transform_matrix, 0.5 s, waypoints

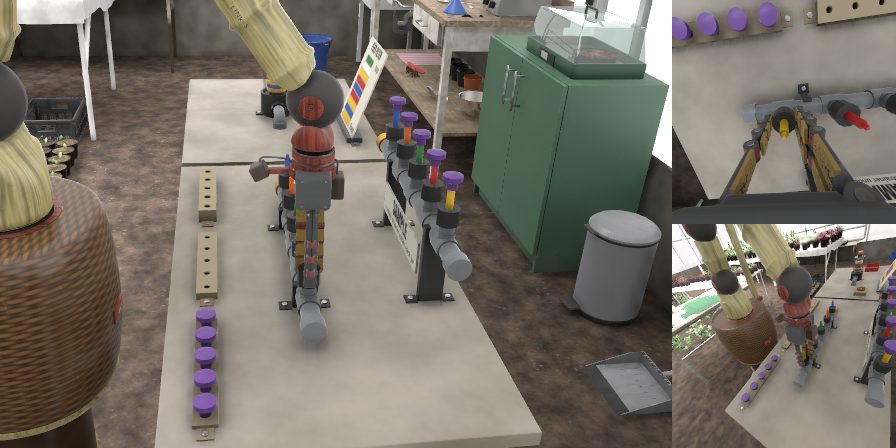R 534 -88 104, -1 0 -100, -2 100 0, 35. Camera 505 -1079 697, 6 89 -46, 100 -5 4
matrix: -1.000 -0.018 -0.007 0.534 -0.018 1.000 -0.001 -0.088 0.007 0.000 -1.000 0.104; gripper: 0.035

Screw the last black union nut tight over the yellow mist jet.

matrix: -0.879 0.476 -0.007 0.533 0.476 0.879 0.002 -0.088 0.007 -0.001 -1.000 0.104; gripper: 0.025
